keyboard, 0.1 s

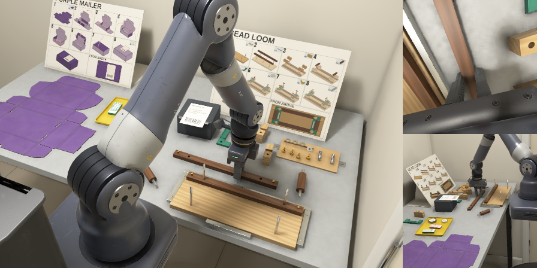R 127 775 764, 0 100 -1, 40 1 92, 21. Base. Camera 789, 1 64 77, 100 -2 0

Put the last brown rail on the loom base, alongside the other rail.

> r9 x21
